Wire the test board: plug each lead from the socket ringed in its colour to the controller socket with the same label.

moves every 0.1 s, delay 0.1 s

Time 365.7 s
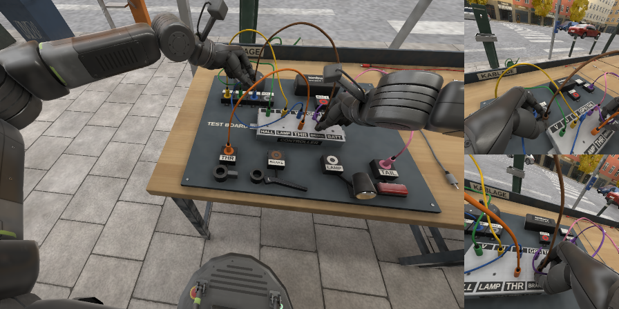C555 R559591338474595517549498587000t515537624i516558626m506544567r490540559l479539554e625534265 L513574363563574478467500405001t515464625i516441627m507456565r490458559l479459553e408541308

R499508497
Rm500501498r499501499l500501499
R499508498
hold
Rr500502499l500501499
R499506498499500500500
R500503499500500500500
R500501499
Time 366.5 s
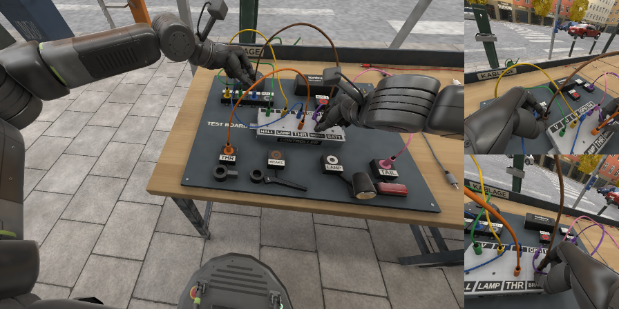C555 R559592338474595517550498587000t516537624i516557626m506545563r490543556l478542551e625535265 L513574363563574478467500405001t515464625i516441627m507456565r490458559l479459553e408541308

R500500499
R500499499
hold
hold
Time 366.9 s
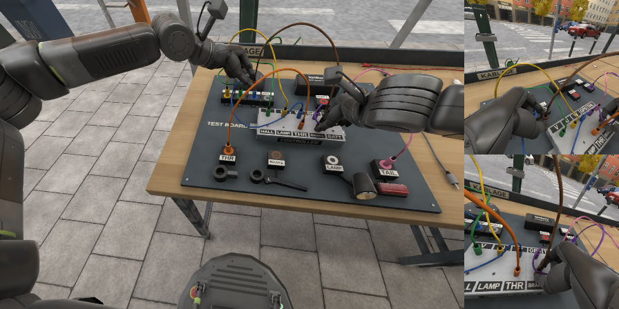C555 R559591338474595517549498587000t516537624i516557626m506545563r490543556l478542551e625535264 L513574363563574478467500405001t515464625i516441627m507456565r490458559l479459553e408541307

Rt503528488i506471486m500500499
Rt502520493i504478491m500501498r500501499l500500499
R500499499t501516494i503482493
Rt502521492i504478491m500500499
Rt502522491i504476490m500499501r500499500l500500501
Rt501516494i503483493m500498503r500499502l501499503
Rt500504498i500495497m500497505r500499504l502497504
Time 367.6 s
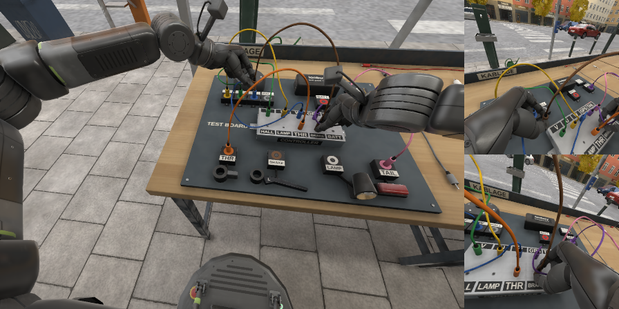C555 R559591338474595517549498587000t516536624i518558626m506545562r490543555l478542550e625535264 L513574363563574478467500405001t515464625i516441627m507456565r490458559l479459553e408541307

R499499499t499496500i498504499m500499510r500498507l501497507
Rt499495500i499505499m500500509l500499504
Rt499495500i499505500l500500503
R500498499t500496500i499504500r500500502l501500502 L500497499
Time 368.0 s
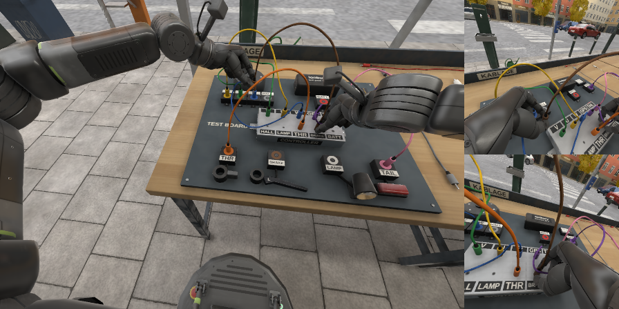C555 R559591338474595517549498587005t515532624i516562625m507543572r490541562l478539557e625535264 L513574363563574478467500405001t515464625i516441627m507456565r490458559l479459553e408541307

R503493497t500497500m500500502r500500502l501500502e502496496 L500487498
R507486495r500500502e504493490 L500474496500499500500e501496500
R512479492r500500502l500500502 L501460494500498500500e500480496
R515476489501500501500l500500501 L501454493500498500500e502472495
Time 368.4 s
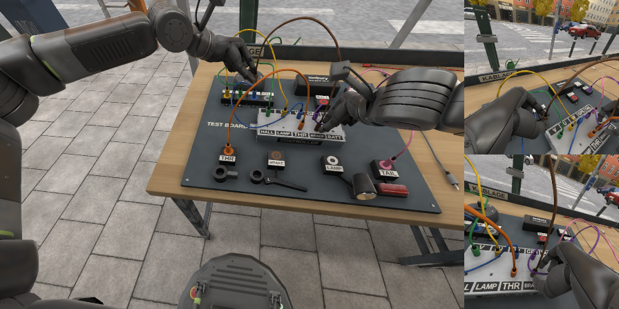C555 R561588336474595517549498587010t515529624i515565625m507543574r490541564l479539559e626533262 L513567362563574479468500405001t515464625i516441627m507456565r490458559l479459553e408540307

R521474486502500503500r500499501 L502448492500498500500
R526476483503501505500r500499501 L502449491500497500500
R531479480505502509500 L503452485500495500500
R535484477507503513500t500502500i500499500 L505459477500492500500
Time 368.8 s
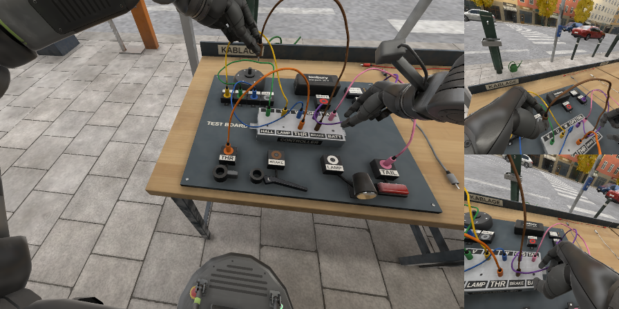C555 R570578331469593520550498586010t515529624i515565625m507543575r490540566l479539559e631534250 L514547359564574482472500404001t515464625i516441627m507456565r490458559l479459553e409529305

R536491475508503516500t500504500i500496500 L509470465501487500500
R535496475509503517500 L512480454501483500500e501461481
R530499478509503515500t500504500i500496500 L515490444500479500500e507457479
R525499482508503512500t500503499i500497499m500500499 L516497438500477499500t500489496i502510497
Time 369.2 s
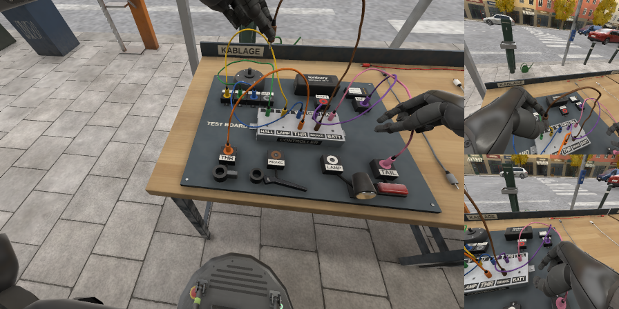C555 R584574322451581533554499584005t515532624i515561625m507543575r490540566l479539559e638547224 L518536345566575495492501400001t515464625i516441627m507456565r490458559l479459553e409516299

R514500490505502507500t501514495i502486495m500500497r500500498l500500498 L515504442500477499500t500488496i502511497r499500499l500500499
Rt500501500i500499500m499500500r499500500l501500500 L513508450500480499500t501487495i502513496m500499499r499499498
Rt501511497i502490497m500500499r500500498l500500499 L509515463499485499500t502486495i502514495m500499498l500500498e532474491
Rt503519492i504482491m500500497r500500497l500501498 L506522475499490500500t502485495i502516495e527484496
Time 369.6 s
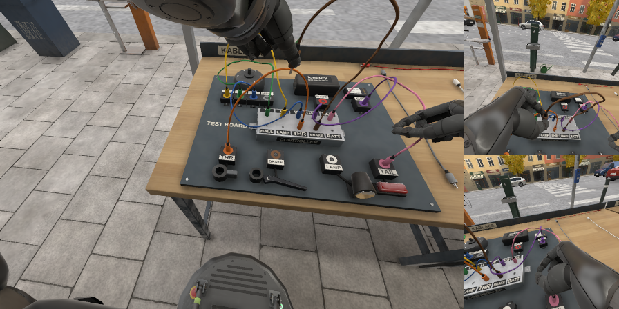C555 R589574319445574539556499583000t515539622i516555624m506543573r490540565l479539559e637554211 L524538323566574516522502402000t514463624i516441627m507455565r490458557l478459552e418500293

Rt500495502i499505502m500500501r500500501l500500501 L503529487499495500500t502490497i502512497r500499499
L501534495499498500500t501493498i501509497
Rm500500502r500500502l500500502 L499536499t502492498m500501501r500500501l500500501
Rm500500501r500500501 L499537499m500501502r500501502e512511513
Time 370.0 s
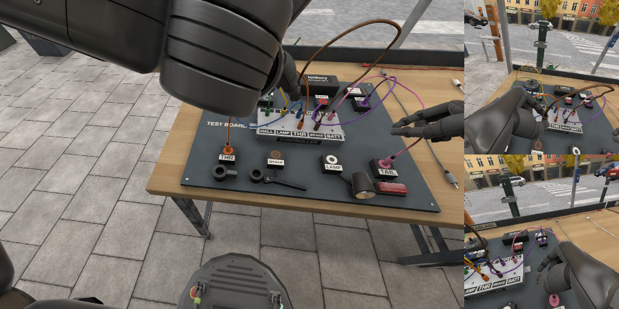C555 R589574319445574538556499583000t515537624i516557625m506543574r490540566l479539559e637554211 L526551319564574520529501404001t514464624i515441627m507455563r490457556l478459551e426498294

R499499499 L499537499l501500502e513512513
L499536499
L499537499e511527522
L499536500e509540527
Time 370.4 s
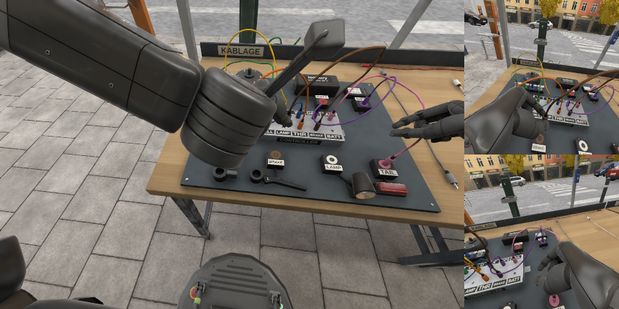C555 R589574319445574538556499583002t515535624i516559625m506543574r490540566l478539560e637554211 L526567318564574520528501404001t514464625i516441626m507456565r490458558l479459553e431503300

L499535500e507547527
L499533500e505549524
L499528499e503543518
L499522499e504536512
